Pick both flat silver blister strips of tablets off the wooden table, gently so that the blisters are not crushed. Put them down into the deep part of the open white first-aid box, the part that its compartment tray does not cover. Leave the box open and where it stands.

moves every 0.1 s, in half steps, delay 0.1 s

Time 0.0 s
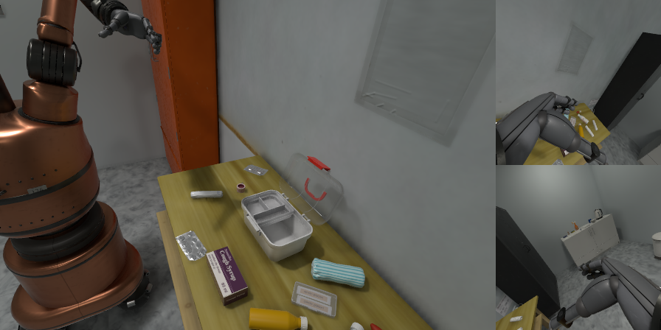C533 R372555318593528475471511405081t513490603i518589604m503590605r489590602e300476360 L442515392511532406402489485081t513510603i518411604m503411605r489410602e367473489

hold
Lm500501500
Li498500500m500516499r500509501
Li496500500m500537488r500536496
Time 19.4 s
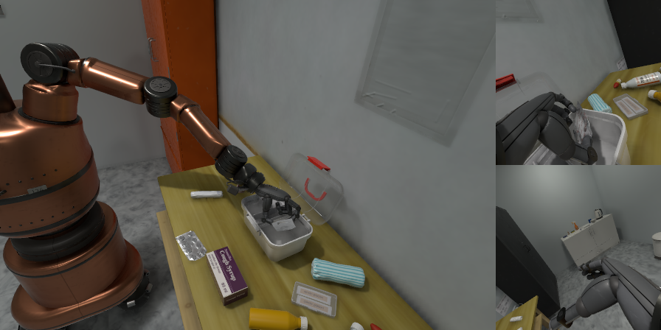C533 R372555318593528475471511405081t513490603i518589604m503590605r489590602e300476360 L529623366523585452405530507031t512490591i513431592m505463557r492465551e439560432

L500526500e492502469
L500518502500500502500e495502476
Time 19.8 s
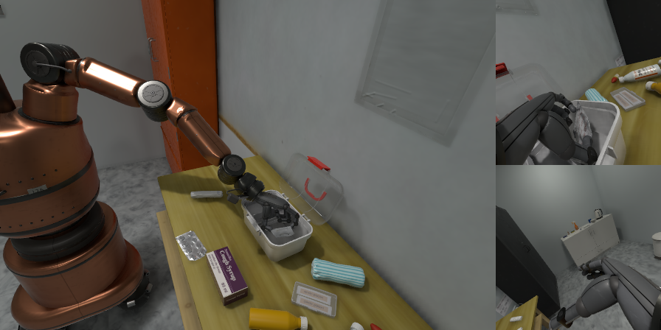C533 R372555317593528475471511405081t513490603i518589604m503590605r489590602e300476360 L529629366523585453405530508031t512490591i513431592m505463557r492465551e438561426

Lt500501501i500499501
Lt501503503i500496504
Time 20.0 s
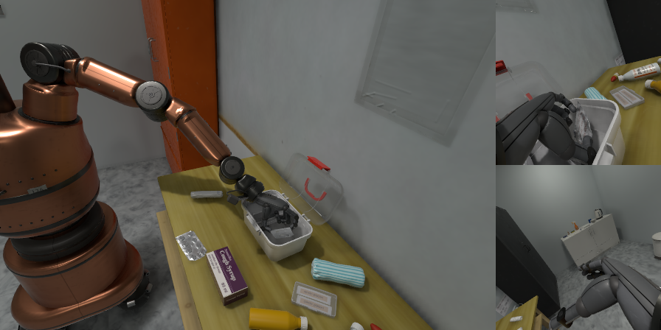C533 R372555317593528475471511405081t513490603i518589604m503590605r489590602e300476360 L529629366523585452405530508031t512490592i513431592m505463557r492465551e438561426

Lt500504505i500496505
Lt500504503m500500502r500501502
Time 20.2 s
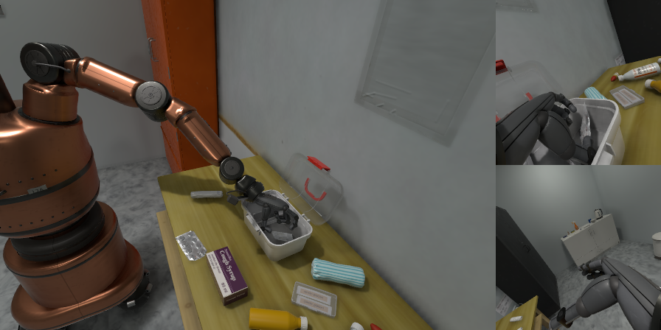C533 R372555317593528475471511405081t513490603i518589604m503590605r489590602e300476360 L529629366523585452405530508034t512492593i513428595m505463557r492465551e438561426

Lm500500504r500501503
Li500499500r500501503
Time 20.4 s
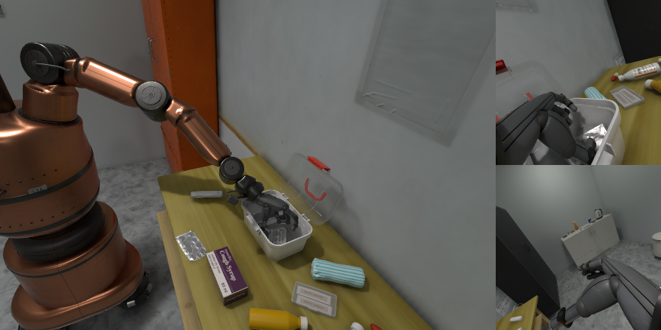C533 R372555317593528475471511405081t513490603i518589604m503590605r489590602e300476360 L529629366523585452405530508037t512494596i513427597m505463558r492465551e438561426

Lm500500503r500500503
hold
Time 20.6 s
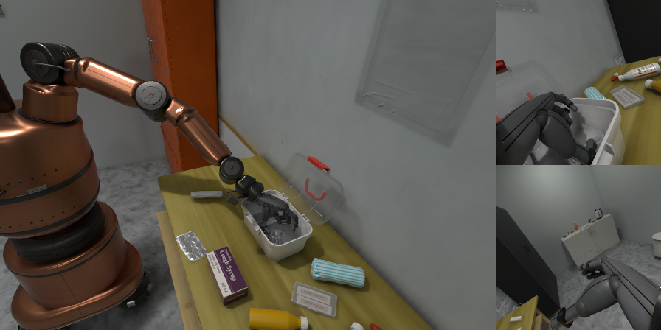C533 R372555317593528475471511405081t513490603i518589604m503590605r489590602e300476360 L529629366523585452405530508038t512495596i513426597m505463561r492466554e438561426

hold
hold
L500482500t501502502i500498502
